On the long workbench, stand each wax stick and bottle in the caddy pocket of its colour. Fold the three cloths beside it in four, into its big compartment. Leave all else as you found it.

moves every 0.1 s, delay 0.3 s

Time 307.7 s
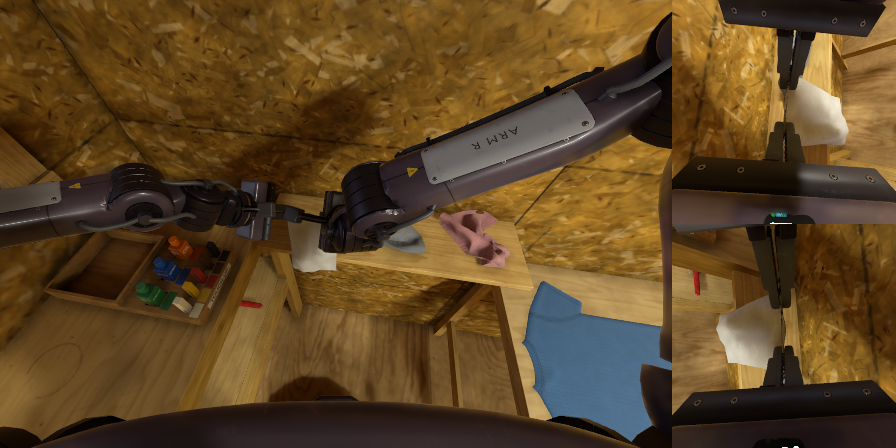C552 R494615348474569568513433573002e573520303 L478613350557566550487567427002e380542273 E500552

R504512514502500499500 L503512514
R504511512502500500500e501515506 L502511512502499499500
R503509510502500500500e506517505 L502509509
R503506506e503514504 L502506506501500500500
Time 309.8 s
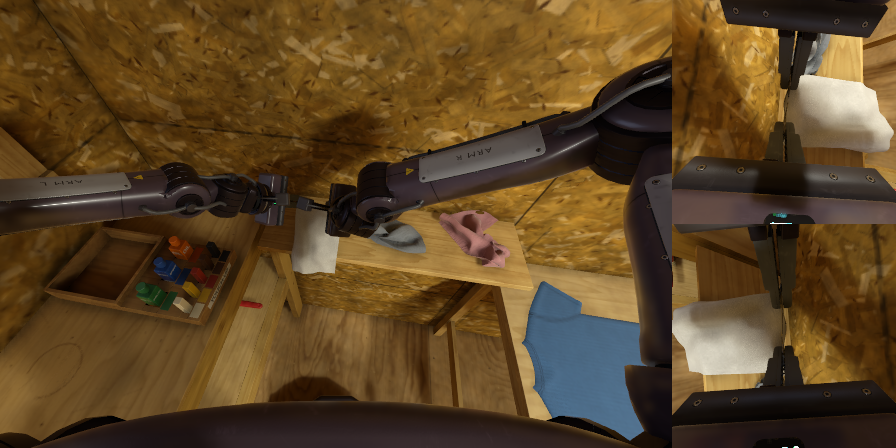C552 R497626366475567570513430571002e577533306 L481624368557564552487569429002e390545286 E500552

R504501518499500500500 L503501518
R503503517499500500500 L503503516499499500500
R503506514 L502506514
R503509510 L502509510
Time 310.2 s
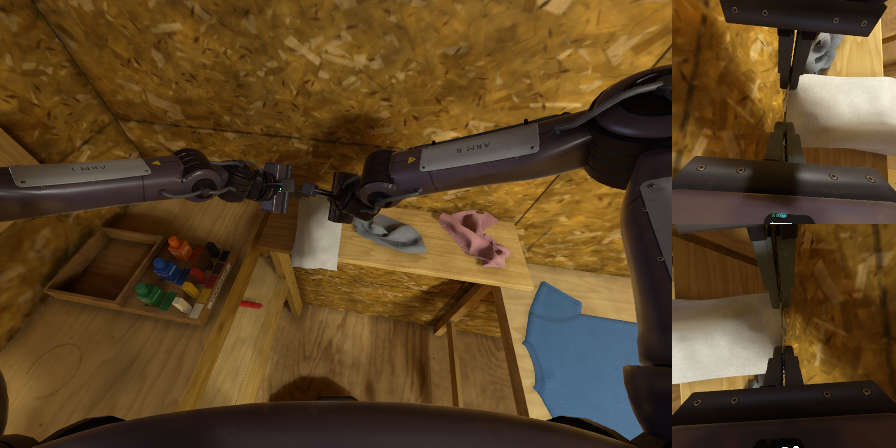C552 R499626375474568568513432572002e577535307 L482624377557565550486568428002e395545292 E500552

R502512505e499517503 L501511505
R501513499502500500500e502519502 L500512499502500500500
R501512495503500500500e499513502 L500511494503500500500
R501510492503500500500 L499510492503500500500
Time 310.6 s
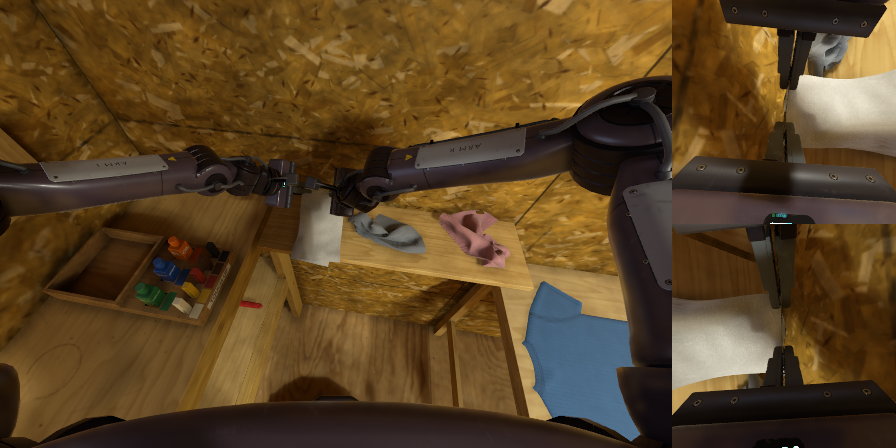C552 R499630381474569568513433573002e576538307 L483628383557566550487567427002e399548295 E500552

R500507491502500499500 L499507492503500499500
R500504494502500499500 L499505494
R501503496 L500502496501500500500
hold
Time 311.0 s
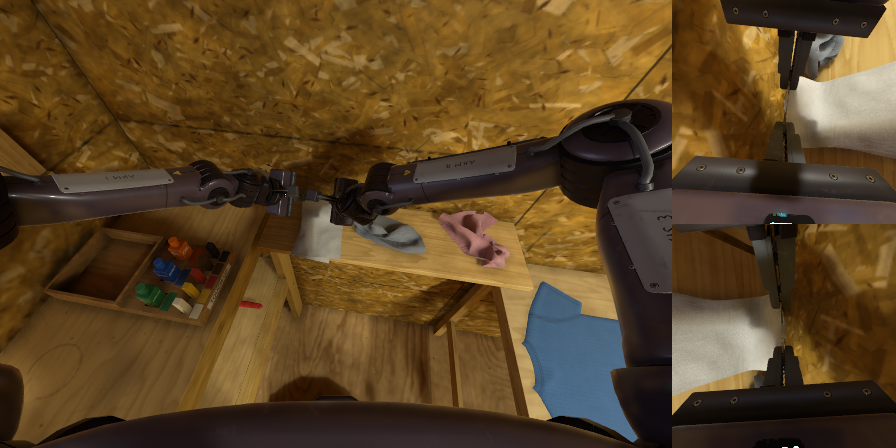C552 R499635379474566570513430571002e577544308 L483633381557564552487569429002e399551295 E500552

L501500498
hold
hold
R500499497 L499499497
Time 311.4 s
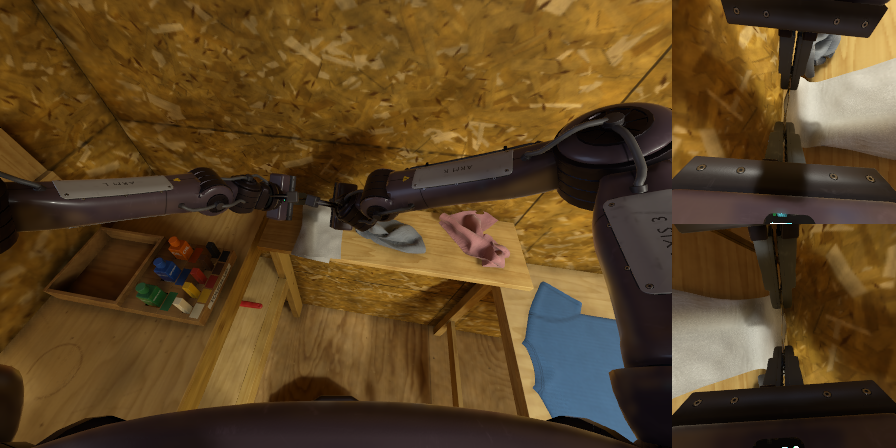C552 R499637378474566571512429570002e576545308 L482635380557563553488570430002e398552295 E500552

R500500495501500500500 L499500495501500500500
R499502492502500500500 L498501492502500500500e499500499
R499503489503501500500 L498502489503500500500e497500498
R498504485504501499500 L497504485504500499500
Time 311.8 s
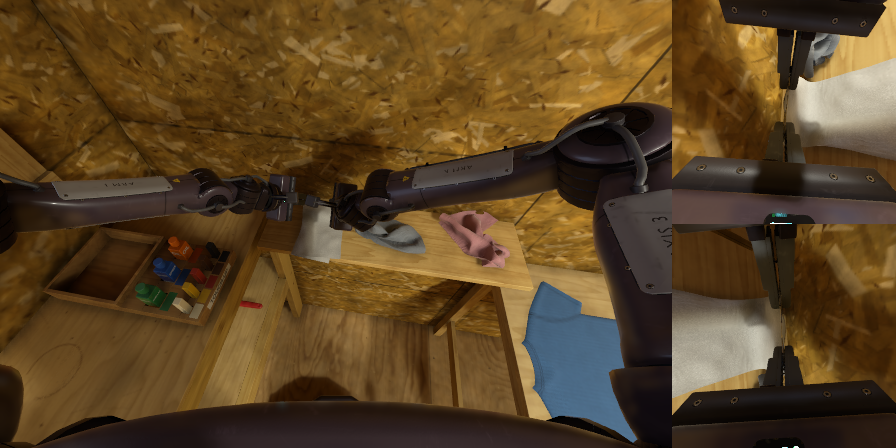C552 R499637378474566571512429570002e576545308 L482635380557563553488571430002e398552295 E500552

R497504483505500499500e502513500 L496505482505500499500
R496505482505500499500e501514501 L495505482505500499500
R497508481505500499500e496510502 L496507481505500499500e491514490
R498509481505500499500e493507502 L497508481505500499500e490518488
